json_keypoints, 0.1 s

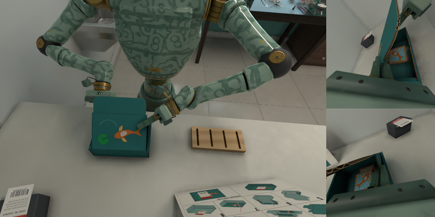R 464 -184 104, 87 5 -48, 0 -100 -10, 2. L 478 -5 133, 48 -80 -36, -66 -6 -75, 7. Base. Camera 775 88 682, -58 -3 -82, -11 99 5
{"right": {"points": [359.0, -189.2, 162.6, 463.9, -172.6, 105.5, 463.8, -194.9, 103.3]}, "left": {"points": [419.7, 90.6, 176.4, 468.8, -5.9, 122.8, 486.6, -4.2, 143.1]}, "base": [0.0, 0.0, 0.000]}

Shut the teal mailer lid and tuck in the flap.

{"right": {"points": [358.6, -188.3, 162.0, 463.7, -164.1, 106.5, 464.0, -200.4, 103.2]}, "left": {"points": [422.2, 87.9, 177.2, 473.3, -8.7, 126.2, 487.5, -7.2, 142.3]}, "base": [0.0, -0.1, 0.000]}
